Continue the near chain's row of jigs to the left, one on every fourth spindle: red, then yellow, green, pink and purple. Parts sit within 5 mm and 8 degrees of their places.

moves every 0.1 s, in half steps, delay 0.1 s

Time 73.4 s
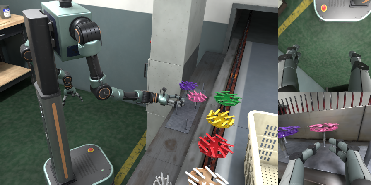C531 R572713572598500482482500402021t500480646i512519647m488519647e455679547 L377777660505599511413510452126t500575646i512426647m488426647e328660625

R569500485
R553500489
R537498492
R520498494
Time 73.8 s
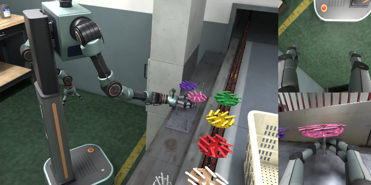C531 R585714570598500481481500402021t500480646i512519647m488519647e466675549 L377777660505599511413510452126t500575646i512426647m488426647e328660625

R512496496
R505498497
hold
R500500500
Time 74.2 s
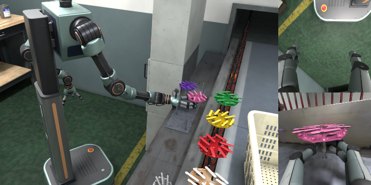C531 R587713569598500481481500402021t500480646i512519647m488519647e468675549 L377777660505599511413510452126t500575646i512426647m488426647e328660625

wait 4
R499498498
hold
hold
R498496501t500506500i500494500m500495500
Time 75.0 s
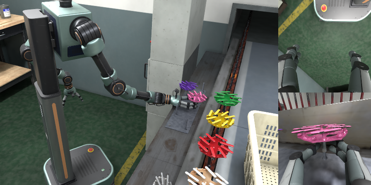C531 R588714569598500481481500402021t500480646i512519647m488519647e468674549 L377777660505599511413510452126t500575646i512426647m488426647e328660625

R496494502
R495494503t500506500i500494500m500495500
Rt500506500i500494500m500495500
R500496500t500501499i500494499m500495500
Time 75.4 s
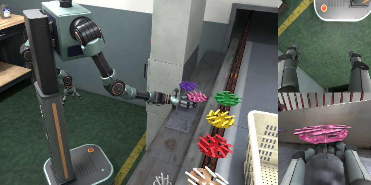C531 R587713570598500481481500402010t500486646i512513647m488514647e468675549 L377777660505599511413510452126t500575646i512426647m488426647e328660625

R500494500t500503499i500498499m500499500
Rt500508496i500494497m500496498
R499492498t500515494i500491496m500493496
R497488499t500518492i500487495m500488495
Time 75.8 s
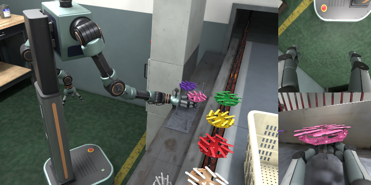C531 R587713570598500481481500402008t500487646i512512647m488513646e468675549 L377777660505599511413510452126t500575646i512426647m488426647e328660625

R497482499t500516493
R497474499
R497468499
R497470499
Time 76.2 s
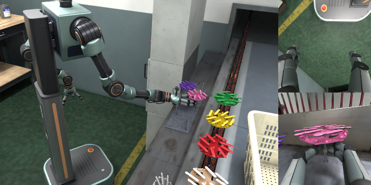C531 R587708570598500481481500402008t500488646i512512647m488513646e465676548 L377777660505599511413510452126t500575646i512426647m488426647e328660625

R497474499
R497484499
hold
hold
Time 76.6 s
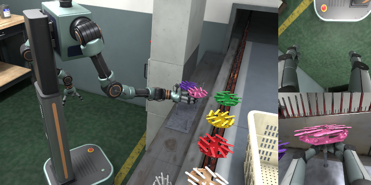C531 R587705570598500481481500402008t500488646i512512647m488513646e464676547 L377777660505599511413510452126t500575646i512426647m488426647e328660625

R497484499
R497468499
R498446496
R501430493
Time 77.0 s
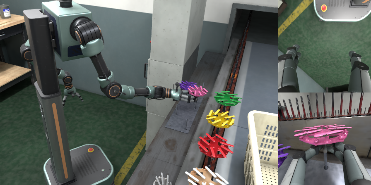C531 R587700570598500481481500402008t500488645i512512647m488513646e463677545 L377777660505599511413510452126t500575646i512426647m488426647e328660625

R504416482
R510410468501502497500
R517410451
R523410436499504498500
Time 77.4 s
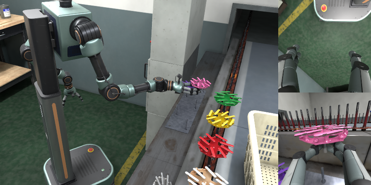C531 R590683564598499480480500402007t500488645i512512647m488513646e463677538 L377777660505599511413510452126t500575646i512426647m488426647e328660625

R525410431500506500500
R525410431500506500500
R525410431
R527412430499504498500
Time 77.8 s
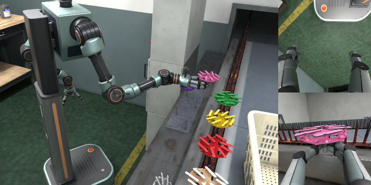C531 R594668552597500477477500403007t500488645i512512647m488513646e468674528 L377777660505599511413510452126t500575646i512426647m488426647e328660625

R532416427499506498500
R536420425500506500500
R542430424500506500500
R544442428
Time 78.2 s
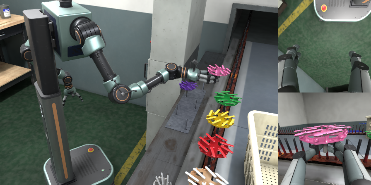C531 R603650535596499474474500404007t500488645i512512647m488513646e479664510 L377777660505599511413510452126t500575646i512426647m488426647e328660625

R539462440502504499500
R531478455
R520490474
R511494487499502498500
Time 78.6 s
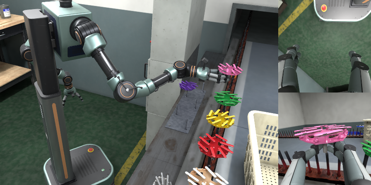C531 R610645525596500472472501404007t500488645i512512647m488513646e484657505 L377777660505599511413510452126t500575646i512426647m488426647e328660625

R504496494
hold
R499496498
hold
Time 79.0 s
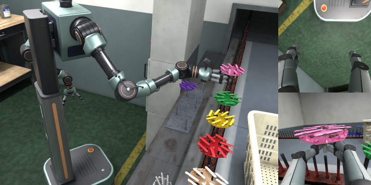C531 R611645524596499471471500404007t500488645i512512647m488513646e485657506 L377777660505599511413510452126t500575646i512426647m488426647e328660625

hold
hold
hold
hold
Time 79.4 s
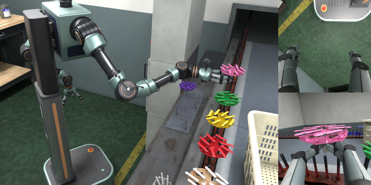C531 R611645524596499471471500404007t500488645i512512647m488513646e485657506 L377777660505599511413510452126t500575646i512426647m488426647e328660625

R495494503
R493494504
hold
hold
hold
